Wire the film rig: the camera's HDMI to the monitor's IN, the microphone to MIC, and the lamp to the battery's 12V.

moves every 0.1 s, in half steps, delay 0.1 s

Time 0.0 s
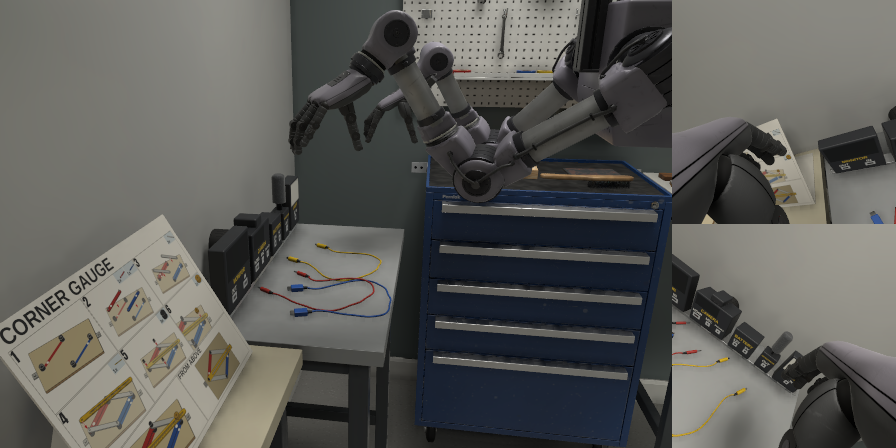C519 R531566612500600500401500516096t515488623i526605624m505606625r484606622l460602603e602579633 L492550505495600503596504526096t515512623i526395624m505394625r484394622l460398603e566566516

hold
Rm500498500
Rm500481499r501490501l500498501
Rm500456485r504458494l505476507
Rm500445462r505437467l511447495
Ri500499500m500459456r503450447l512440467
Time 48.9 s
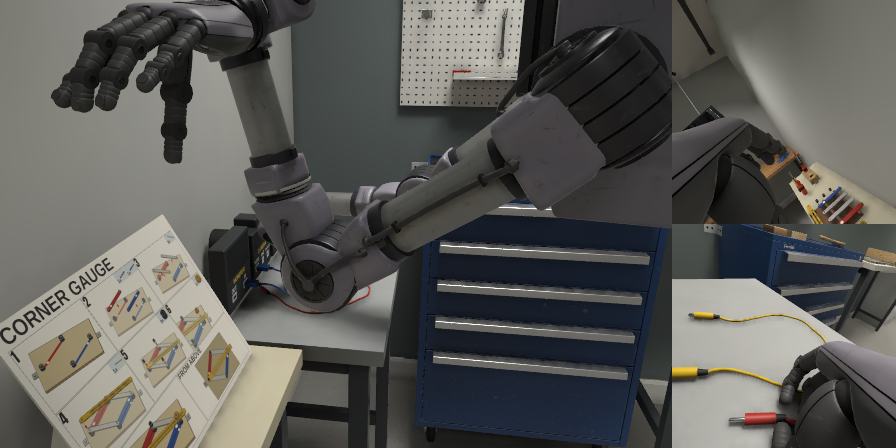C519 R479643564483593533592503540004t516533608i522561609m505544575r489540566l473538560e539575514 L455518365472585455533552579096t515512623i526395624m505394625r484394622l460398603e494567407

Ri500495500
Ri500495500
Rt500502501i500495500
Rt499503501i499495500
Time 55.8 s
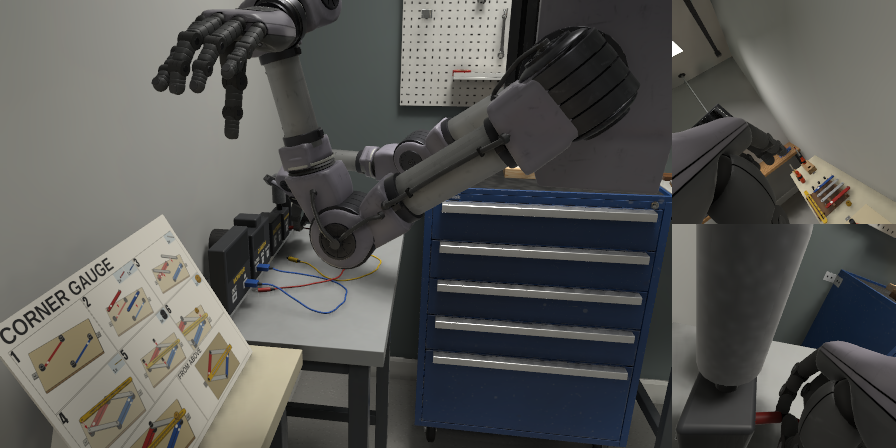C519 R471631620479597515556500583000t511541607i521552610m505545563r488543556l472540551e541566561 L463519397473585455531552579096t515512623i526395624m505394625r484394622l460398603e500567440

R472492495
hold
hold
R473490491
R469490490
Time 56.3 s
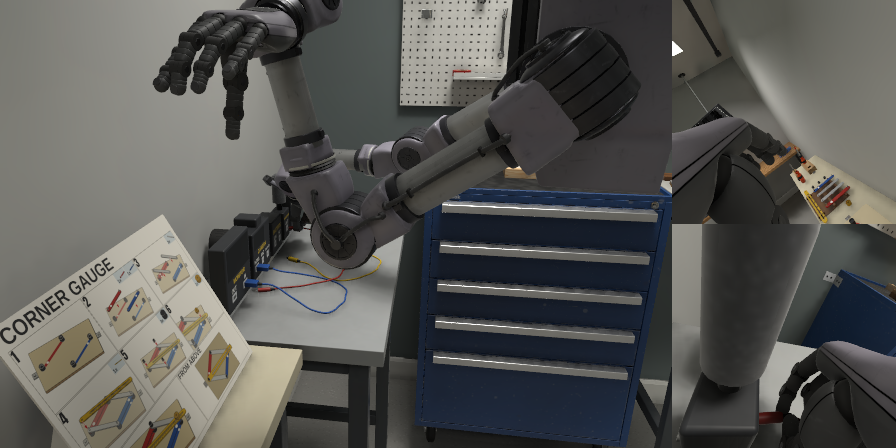C519 R470632620479597515556500583000t511542607i521552610m505545563r488543556l472541551e540565561 L463519397473585455531552579096t515512623i526395624m505394625r484394622l460398603e500567440

R467490490
hold
hold
R465488488
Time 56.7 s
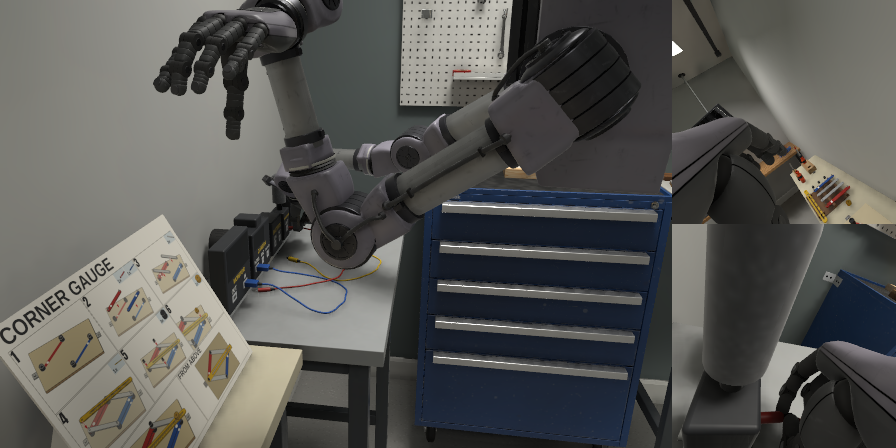C519 R470632620479597515556500583000t510542607i521553610m505545563r488543556l472541551e539564561 L463519397473585455531552579096t515512623i526395624m505394625r484394622l460398603e500567440

R464488485
R462488485
R467488490
hold
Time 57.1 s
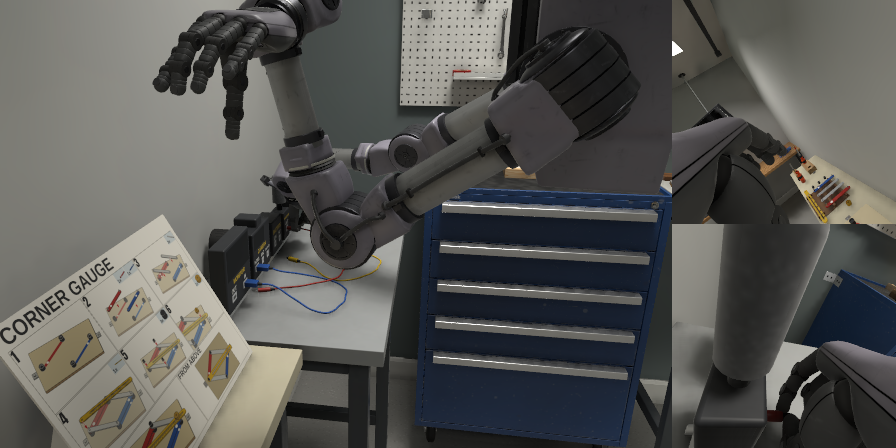C519 R469631619479597515556499583000t510542607i521553611m505545563r488543556l472541551e538563560 L463519397473585455531552579096t515512623i526395624m505394625r484394622l460398603e500567440

hold
R489494495
R504500499
R506502499
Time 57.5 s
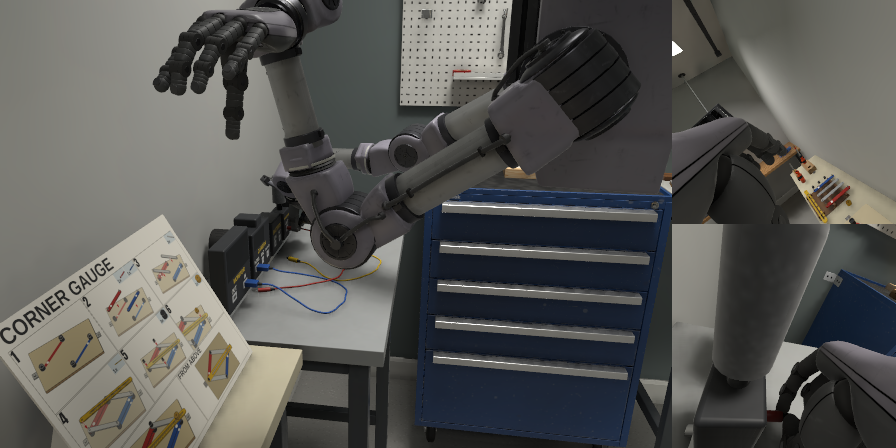C519 R469632619478596515556500583000t511542607i521553611m505545563r488543556l472541551e541566560 L463519397473585455531552579096t515512623i526395624m505394625r484394622l460398603e500567440

hold
hold
hold
hold
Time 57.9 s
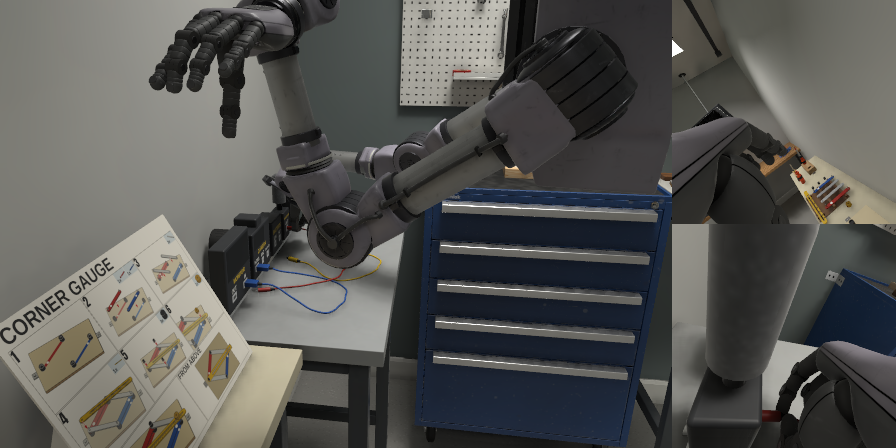C519 R469632619477596514555500583000t512541607i521553611m505545563r488543556l472541551e542567560 L462518397473585455531552579096t515512623i526395624m505394625r484394622l460398603e500567440

hold
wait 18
R502500498
hold
hold
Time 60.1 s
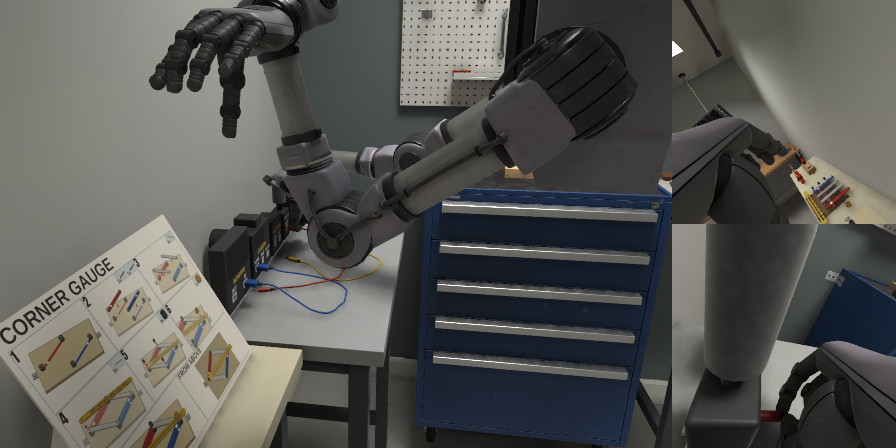C519 R470632619477596514555500583000t512541608i521553611m505545563r488543556l472541551e542567560 L462518397473585455531552579096t515512623i526395624m505394625r484394622l460398603e500567440

hold
hold
hold
hold
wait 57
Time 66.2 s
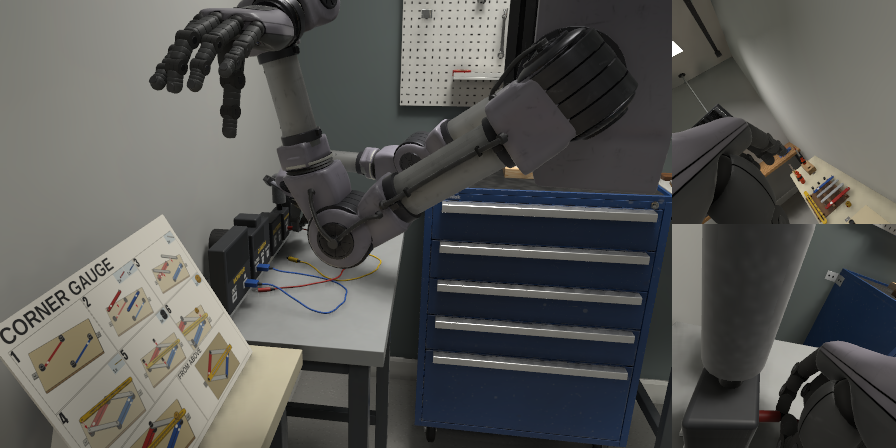C519 R470632619478596514555500583000t512541608i521553611m505545563r488543556l472541551e542567561 L462518397473585455531552579096t515512623i526395624m505394625r484394622l460398603e500567440

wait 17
Rt507517489i499479484
Rt505508495i499489491m500499504r500499504l500498503
Rt504497499i500502497m500499506r500499505l501497506
Rt504492501i501507499m500498508r500497507l500499506
R498500500500500500500t503492501i501508500m500499507r500498507l500499505
Rt502493501i501507500m500500506
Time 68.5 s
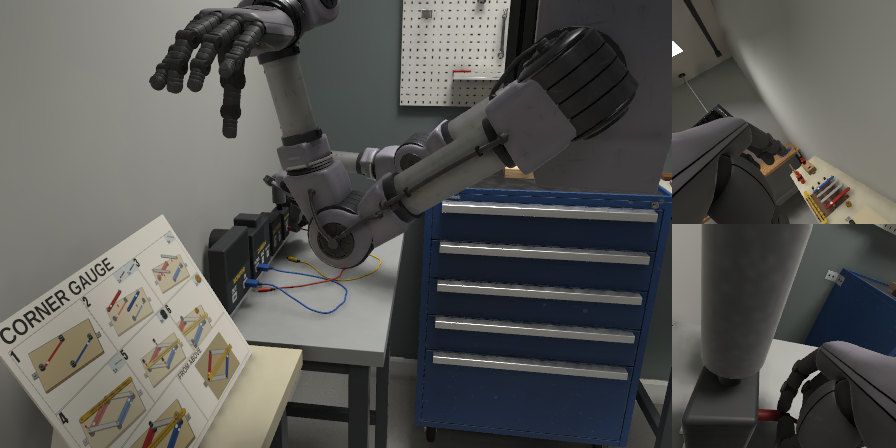C519 R470632619478596514555501584001t516534608i522558609m505543571r489540563l473538558e542567560 L462518397473585455531552579096t515512623i526395624m505394625r484394622l460398603e500567440

Rt500498500i500502500m500501503l500499502
hold
R504494497t499498500i500502500
R513482492t499496500i500504500
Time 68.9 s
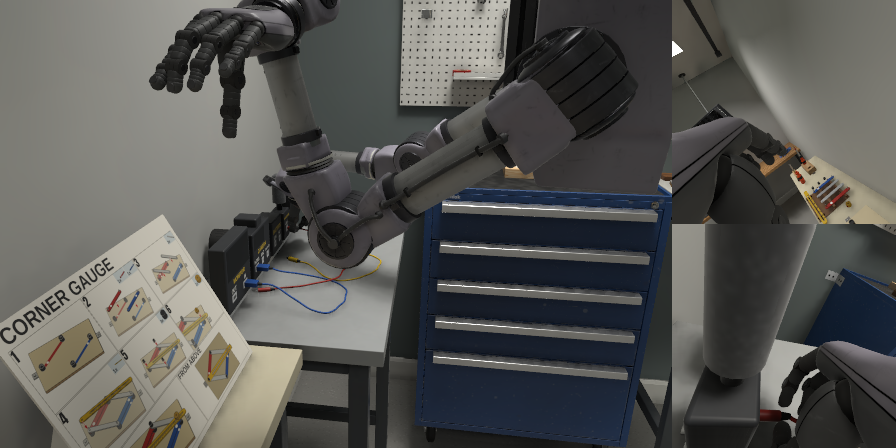C519 R470631619477596514555500584006t516532608i522561609m505544574r489540566l473537560e543568560 L462518397473585455531552579096t515512623i526395624m505394625r484394622l460398603e500567440

R519478476t500497500
R523482448502498502500t500498500
R522488424503496506500
R521498410503496506500
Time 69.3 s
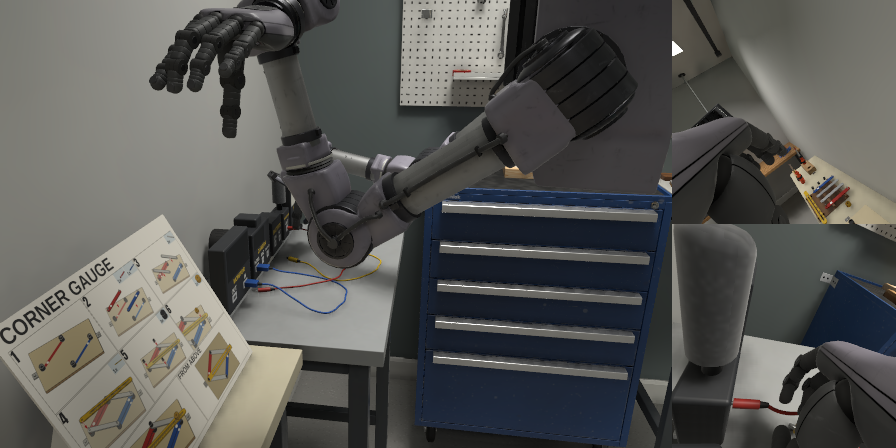C519 R474627611476596515554500584011t515529608i523565609m505544574r489540566l473537560e549576558 L462518397473585455531552579096t515512623i526395624m505394625r484394622l460398603e500567440

R518502405503494506500
R516504407503494506500
R516504407503496508500
R518504405503496508500
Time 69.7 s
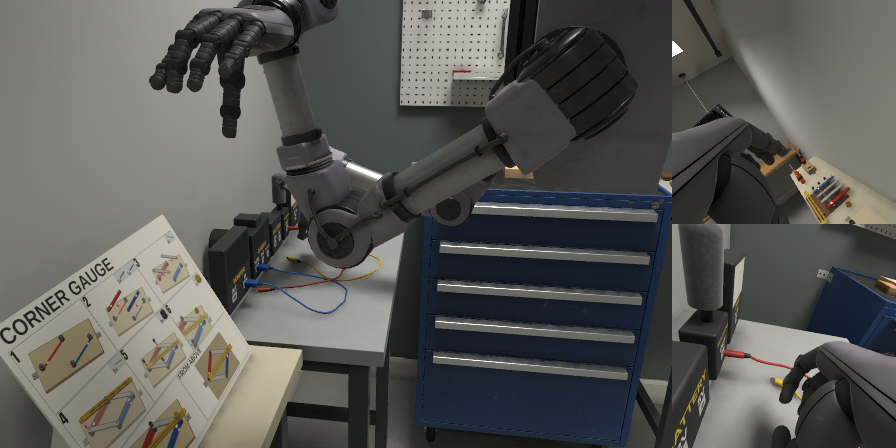C519 R478627591470594516551501586011t515528608i523565609m505544574r489540566l473537560e559588546 L462518397473585455531552579096t515512623i526395624m505394625r484394622l460398603e500567440

R517502409503496506500
R515502413503496506500
R511502427503496504500
R509502445501498504500
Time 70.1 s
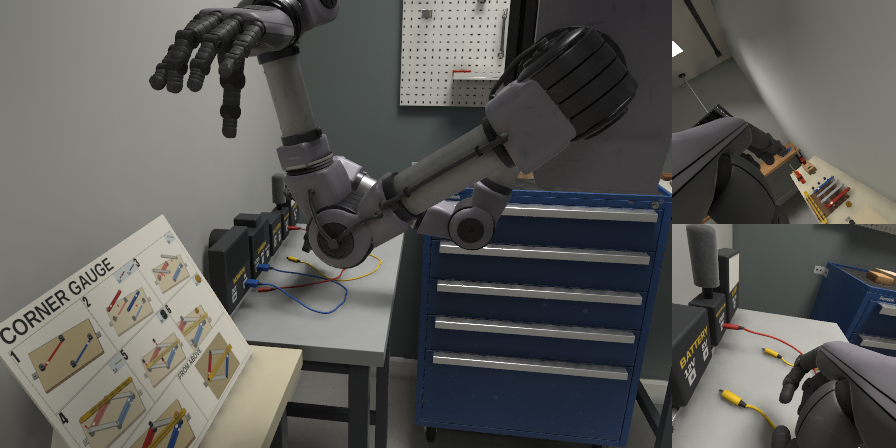C519 R482627570464592518547501588011t515528608i523565609m505544574r489540566l473537560e568597524 L462518397473585455531552579096t515512623i526395624m505394625r484394622l460398603e500567440

R506502467502498502500
R502502484
R500500496
hold
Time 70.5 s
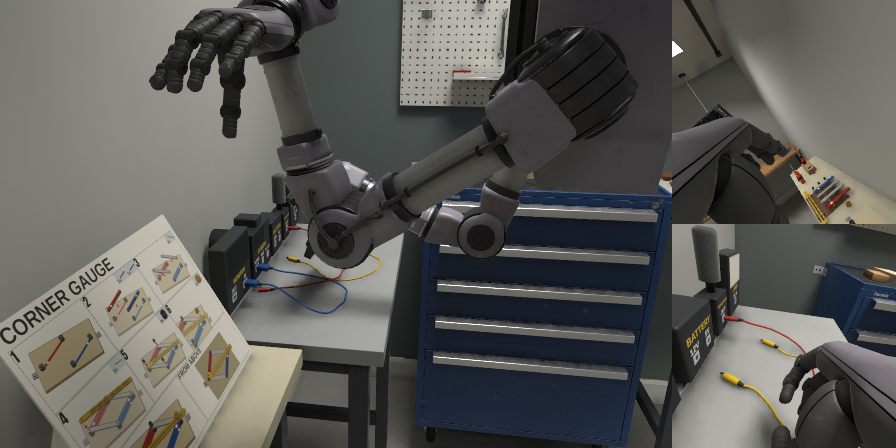C519 R482628565463591518547501588011t515528608i523565609m505544574r489540566l473537560e569597519 L462518397473585455531552579096t515512623i526395624m505394625r484394622l460398603e500567440

hold
B498503504
B493509517
B487517534
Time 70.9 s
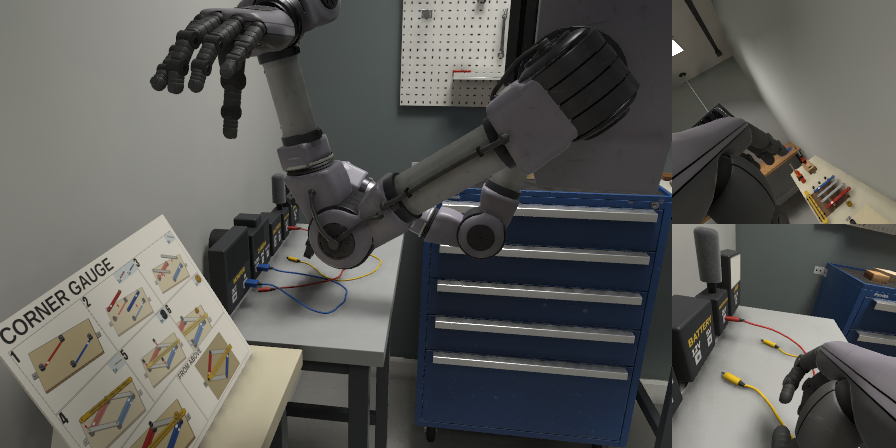C519 R482627564463591518546501589011t515528608i523565609m505544574r489540566l473537560e569597518 L463519395474585455530552580096t515512623i526395624m505394625r484394622l460398603e501567439

R501504492 B483523545
B482523544
B488515530
hold
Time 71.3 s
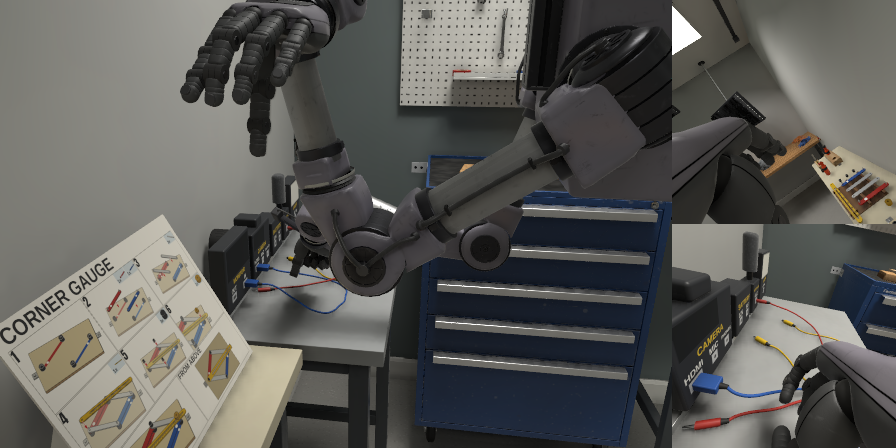C519 R474628536461591513534501594011t515528608i523565609m505544574r489540566l473537560e567597503 L478518366480585451520552583096t515512623i526395624m505394625r484394622l460398603e509567415

hold
hold
hold
hold
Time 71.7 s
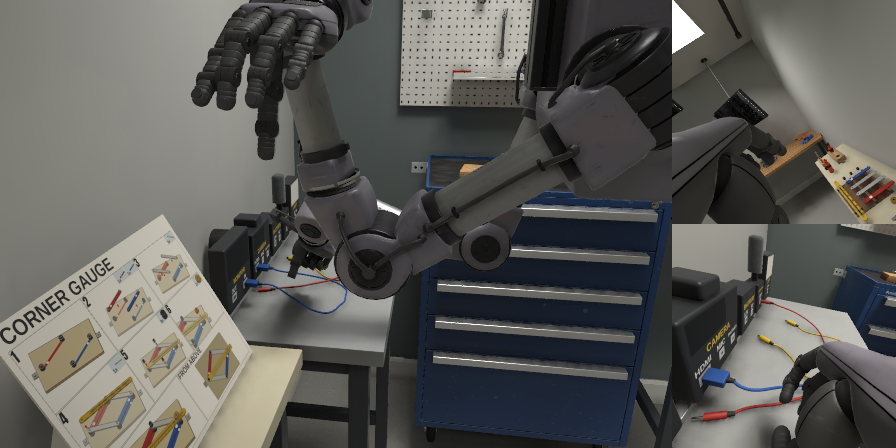C519 R474628537461591513534501594011t515528608i523565609m505544574r489540566l473537560e567597504 L478518368480585451520552583096t515512623i526395624m505394625r484394622l460398603e509567416

hold
R500512500
R500528498
R502542498
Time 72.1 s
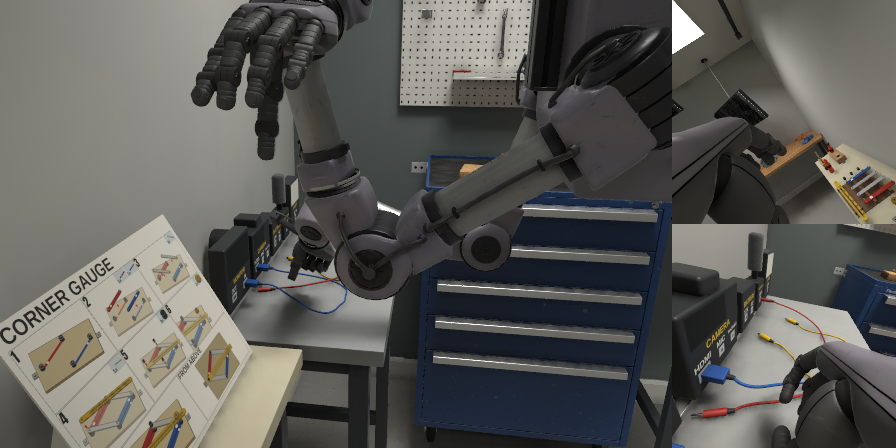C519 R474629537461591513534501594011t515528608i523565609m505544574r489540566l473537560e567597504 L478518368480585451520552583096t515512623i526395624m505394625r484394622l460398603e509567416

R500546502
R491544507
R480538514
R469522520
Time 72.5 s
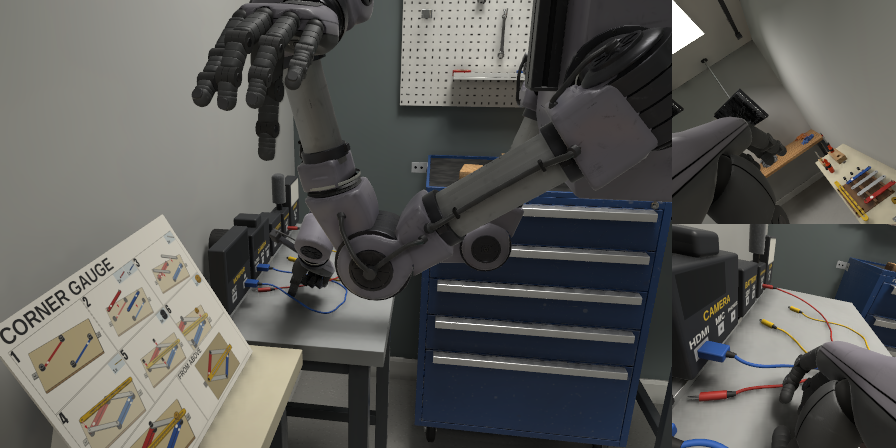C519 R473639538461591513534501594011t515528608i523565609m505544574r489540566l473537560e567597505 L478518367480585451520552583096t515512623i526395624m505394625r484394622l460398603e509567416

R465510524
R471502519
R480500512
R489500507
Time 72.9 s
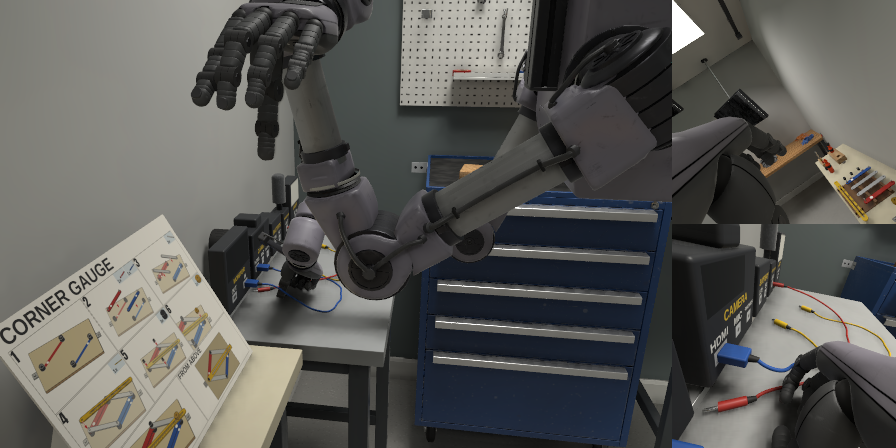C519 R466641542461591513534501594011t515528608i523565609m505544574r489540566l473537560e559594510 L478518367480585451520552583096t515512623i526395624m505394625r484394622l460398603e509567416

hold
Ri500499500
hold
Rt500499500i500501500
R496500501t500495500i500505500
R491500505t500493500i501508500
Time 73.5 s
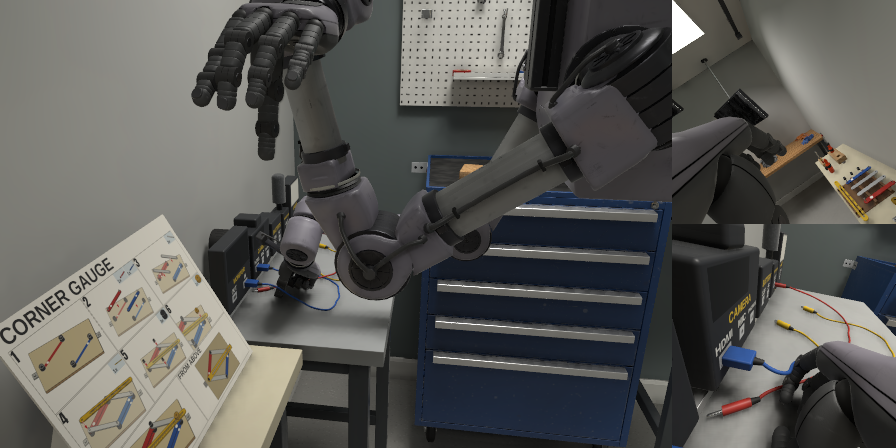C519 R465642543461591513534501594012t515528608i523565610m505544574r489540566l473537560e559594510 L478518367480585451520552583096t515512623i526395624m505394625r484394622l460398603e509567416

R489498507i501508500
R491498507
R493500505i500503500
R491502505500498502500
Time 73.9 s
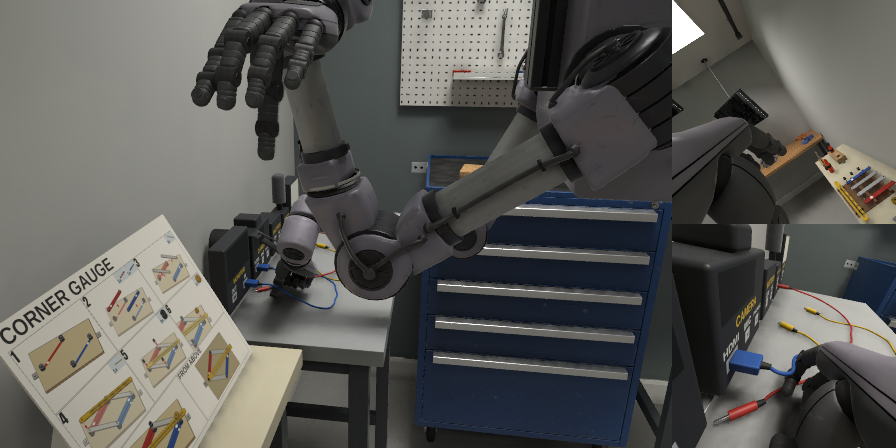C519 R463641544461591513534501594023t515521608i523574610m505544574r489540566l473537560e557593511 L478518367480585451520552583096t515512623i526395624m505394625r484394622l460398603e509567416

R489500507
R491500507i500499500
R491500507
R491502507i500498500
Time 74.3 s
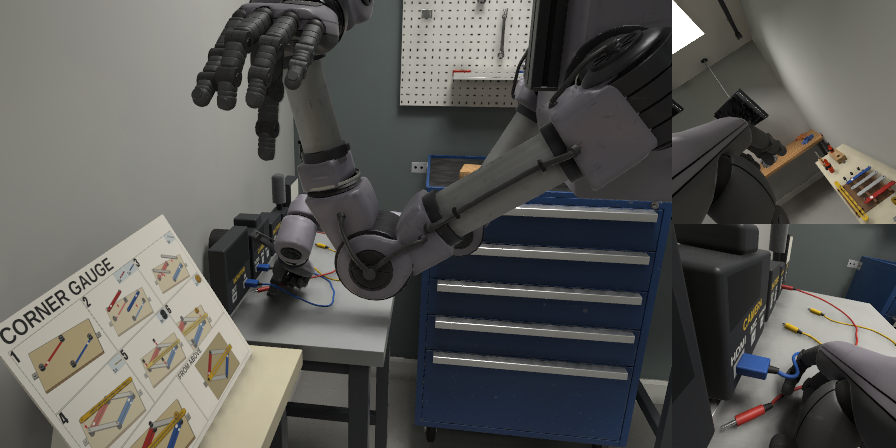C519 R461641545460591512533502594023t515521608i523574610m505544574r489540566l473537560e555592513 L478518367480585451520552583096t515512623i526395624m505394625r484394622l460398603e509567416

R491502505i500498500
R491502505i500498500
R494506503
R494508503
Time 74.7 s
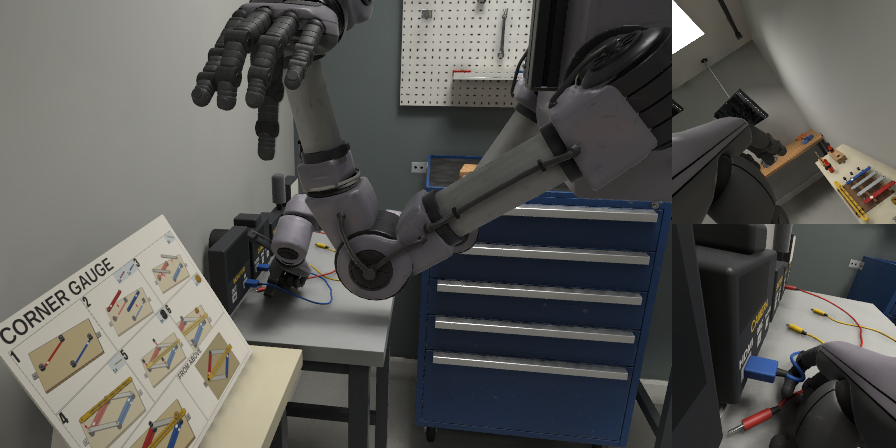C519 R460642546460591512533502594022t515521608i523572609m505544574r489540566l473537560e554591513 L478518367480585451520552583096t515512623i526395624m505394625r484394622l460398603e509567416

hold
hold
hold
R500502500t500501500i500498500
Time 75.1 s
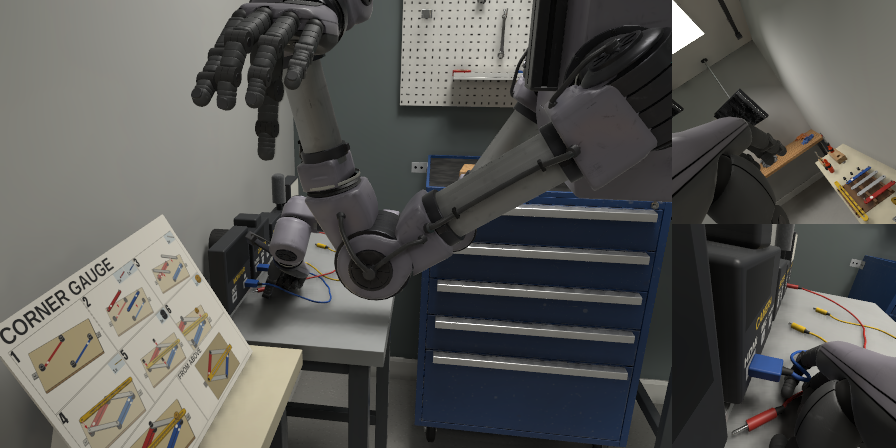C519 R459643546460591512533502594021t515521608i523571609m505544574r489540566l473537560e553591514 L478518367480585451520552583096t515512623i526395624m505394625r484394622l460398603e509567416

R498504502t500504500i499495500
hold
Rt500504500i499495500
Ri500495500
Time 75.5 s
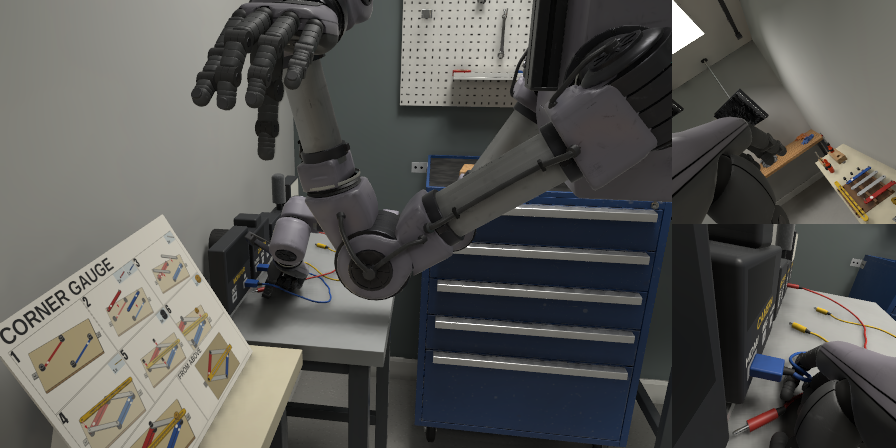C519 R459643547460591512533502594017t515523608i523567610m505544574r489540566l473537560e552591514 L478518367480585451520552583096t515512623i526395624m505394625r484394622l460398603e509567416

Ri500495500
Rt500502501i500495500
Rt500503501i500495500
Rt500504501i500495500
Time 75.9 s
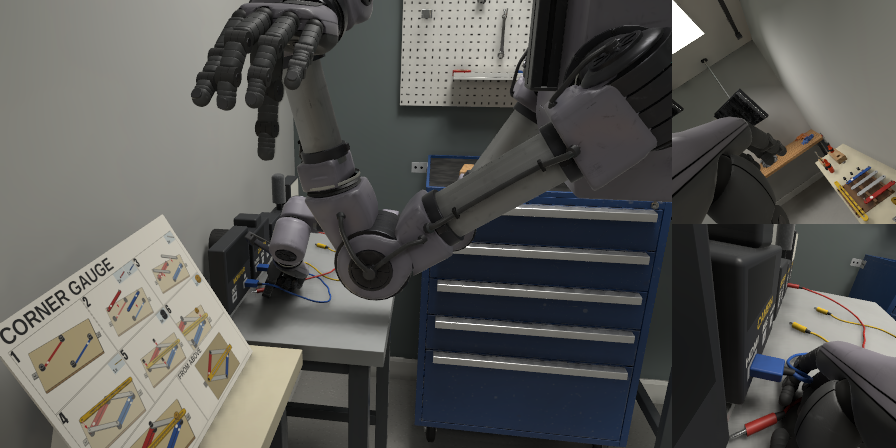C519 R459643547460591512533502594011t516526608i522561610m505544574r489540566l473537560e552591514 L478518367480585451520552583096t515512623i526395624m505394625r484394622l460398603e509567416

Rt499504500i499495500
Rt499504500i499495500
Rt499504500i499495500
Rt500504500i500495499
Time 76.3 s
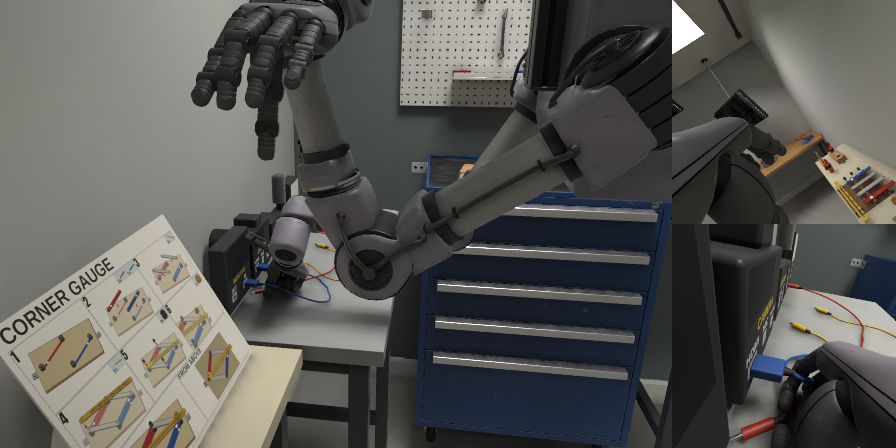C519 R458643547460591512533502594004t516530608i522555610m505544574r489540566l473537560e552591514 L478518367480585451520552583096t515512623i526395624m505394625r484394622l460398603e509567416

Rt500504500i500494499
Rt500499500i500495499
Ri500495499
Rt500501500i500499499
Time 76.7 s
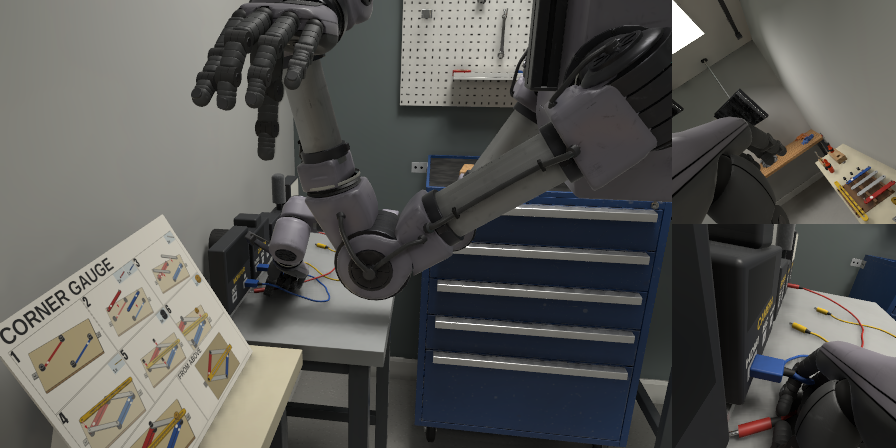C519 R459643547460591512533502594000t516532608i521551610m505544574r489540566l473537560e552591514 L478518367480585451520552583096t515512623i526395624m505394625r484394622l460398603e509567416

Rt500505499i500497497m500500499r500500499l500500499
Rt500507499i500496497m500500497r500500497l500500498
Rl500500497
Rm500500497r500500497
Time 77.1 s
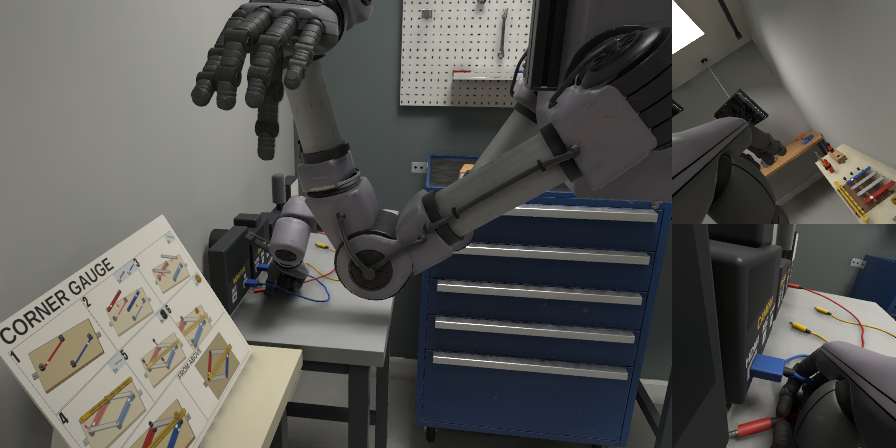C519 R459643547460591512533502594000t516533608i521550609m505544572r489540564l473537558e552591514 L478518367480585451520552583096t515512623i526395624m505394625r484394622l460398603e509567416

Rm500500497r500501498l500501498
Rr500501498
Rm500500498l500501499
Ri500495497
Rl500500499
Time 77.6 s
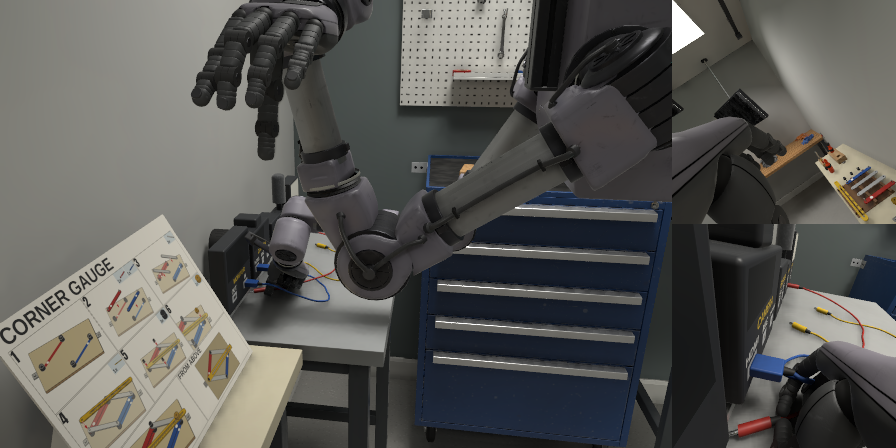C519 R459643547460591512533502594000t516534608i521550610m505544568r489541561l473539556e552591514 L478518367480585451520552583096t515512623i526395624m505394625r484394622l460398603e509567416

R506502497
R513502496
R517502492
R521502491t500504499
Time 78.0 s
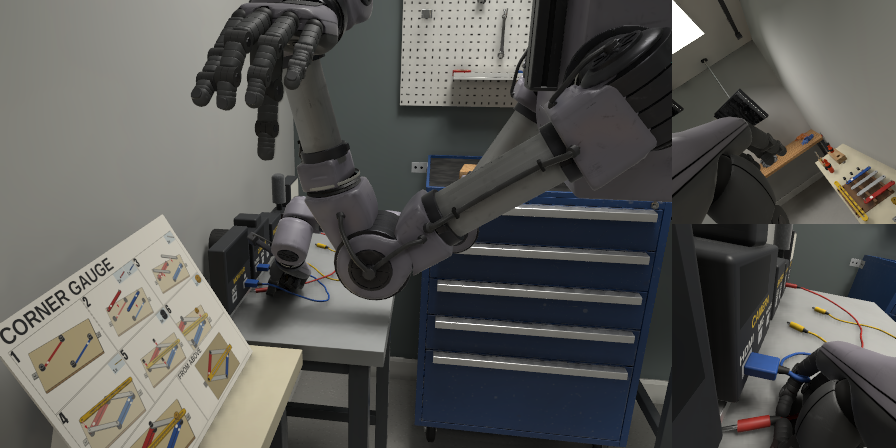C519 R461643546460591512533502594000t516535608i521550610m505544568r489541561l473538555e555592513 L478518368480585451520552583096t515512623i526395624m505394625r484394622l460398603e509567416

R522500489
R522500489
R518500488
R518502488m500500499r500500499l500500499
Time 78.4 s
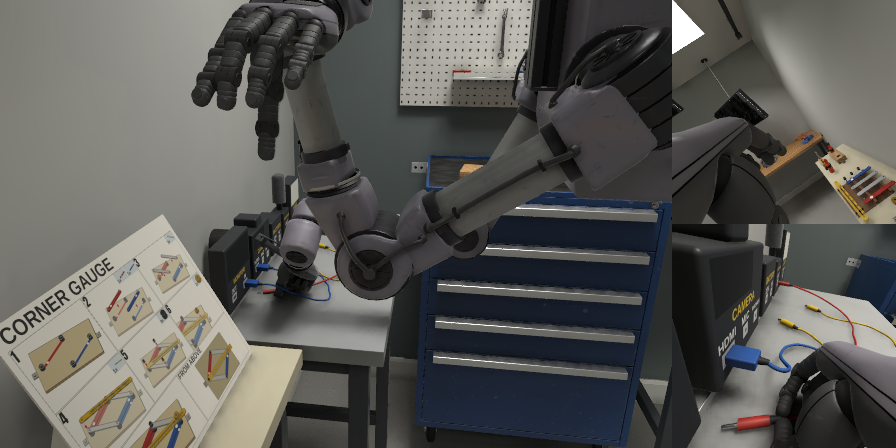C519 R465643544460591512533502594000t516535608i521550610m505544568r489541561l473538555e558594512 L478518367480585451520552583096t515512623i526395624m505394625r484394622l460398603e509567416

R518502486m500500498r500501498l500501499
R518502486l500501499
R516500484m500501498r500501498l500501499
R516500484
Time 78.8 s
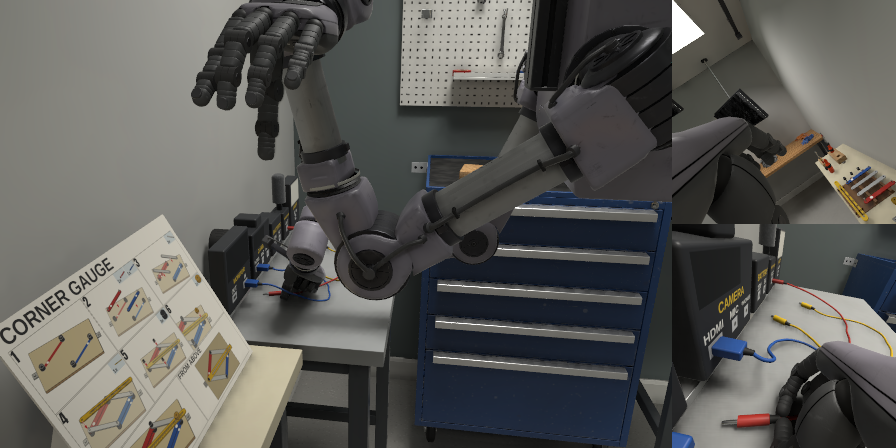C519 R469643540460591512533502594000t516535608i521550610m505544566r488542559l472539554e563596508 L478518368480585451520552583096t515512623i526395624m505394625r484394622l460398603e509567416

R516502488l500500499
R513500490
hold
hold
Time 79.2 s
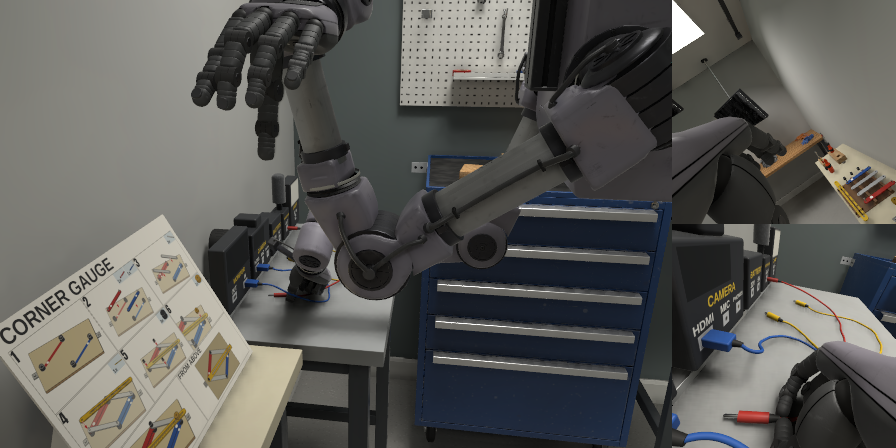C519 R472643538460591512533502594000t516535608i521550609m505545565r488542558l472539553e566597506 L478518368480585451520552583096t515512623i526395624m505394625r484394622l460398603e509567416

hold
hold
Rt500502499i500499498m500499502r500499502l500500501
Rt500499500i501505499m500499505r500499505l500499504
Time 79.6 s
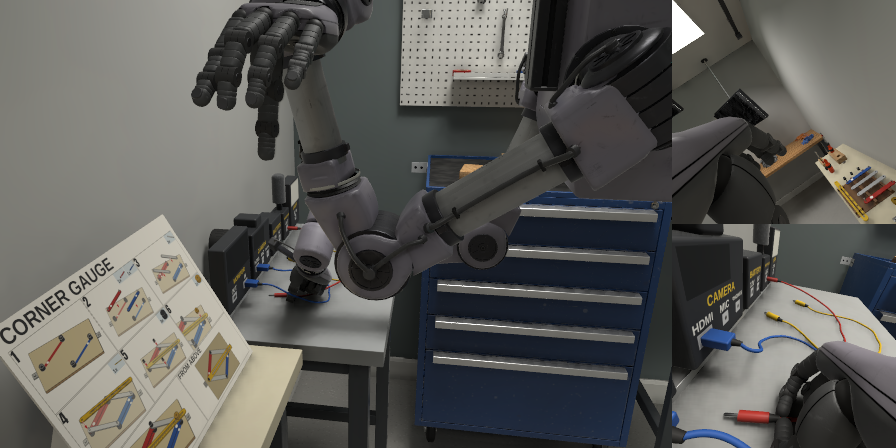C519 R472643538460591512533502594000t516535608i521550609m505544566r488542558l472539553e566597506 L478518367480585451520552583096t515512623i526395624m505394625r484394622l460398603e509567416

Rt500497501i501510500m500500506r500499506l501498506
Ri501510501m500500506r500499505l500499506
Rt500497501m500500504r500499504
R500502498t499497501i500502501l500500501
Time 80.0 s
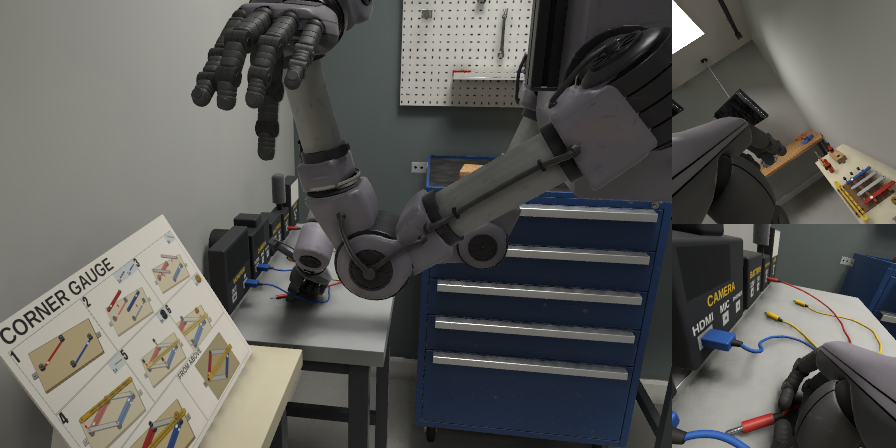C519 R471643538460591512533502594004t516533608i522561610m505544573r489540565l473538560e566597506 L478518368480585451520552583096t515512623i526395624m505394625r484394622l460398603e509567416

Rm500500501
Rt499497501
R498500500498506498500t499496501i500502500
R496500498497512496500t499496501
